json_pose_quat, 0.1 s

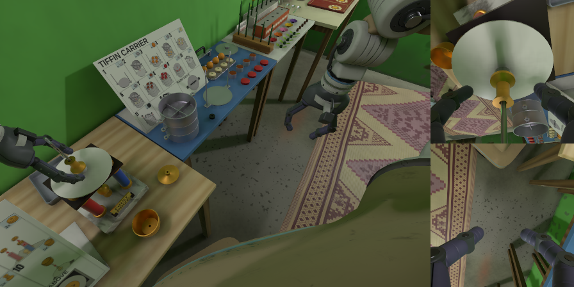R 270 -403 221, 6 7 -100, 79 61 9, 45, tips 0 -31 146, 0 31 147. L 453 151 222, 6 -36 -93, 98 18 0, 75, tips 0 47 146, 0 -44 146. Base. Camera 85 -36 625, 52 -28 -81, -48 -88 0
{"right": {"position": [0.270, -0.403, 0.221], "rotation": [0.011, 0.439, 0.898, 0.043], "gripper": 0.045, "thumb": [0.000, -0.031, 0.146], "index": [0.000, 0.031, 0.147]}, "left": {"position": [0.453, 0.151, 0.222], "rotation": [0.143, 0.630, 0.754, -0.122], "gripper": 0.075, "thumb": [0.000, 0.047, 0.146], "index": [0.000, -0.044, 0.146]}, "base": [0.000, 0.000, 0.000]}

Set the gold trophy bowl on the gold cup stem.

{"left": {"gripper": 0.086, "thumb": [0.000, 0.052, 0.145], "index": [0.000, -0.051, 0.146]}}
